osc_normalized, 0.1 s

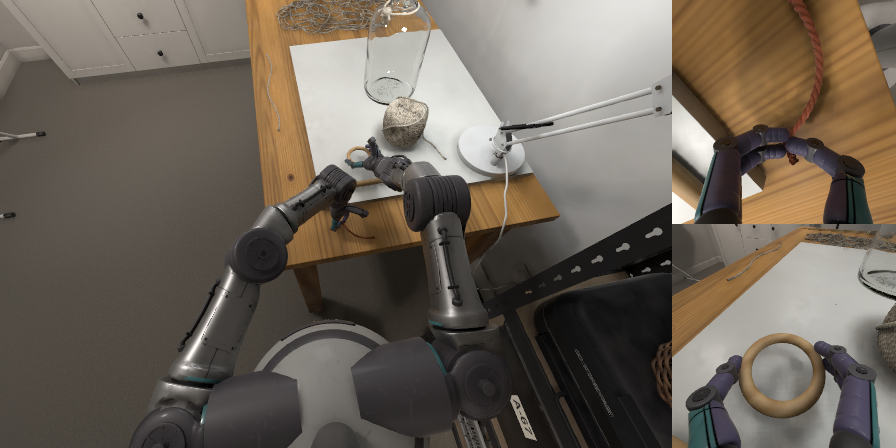R 565 -182 803, 84 28 -47, 36 -93 11, 61, tips 0 -39 96, 8 29 97, -8 36 96. L 391 -94 764, 4 -8 -100, -79 61 -8, 0, tips 0 7 84, 8 -2 85, -8 -3 86. Camera 44 -13 1412, 47 -9 -88, -19 -98 0

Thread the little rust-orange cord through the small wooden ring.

[-0.061, -0.005, 0.041, 0.005, -0.008, 0.040, -0.10, 0.000, 0.000, 0.000, 0.000, 0.000, 0.000, 0.000, 0.000, 0.000, -0.003, 0.013, 0.001, -0.072, 0.053, 0.012, 1.00, 0.000, 0.000, 0.000, 0.000, 0.000, 0.000, 0.000, 0.000, 0.000]
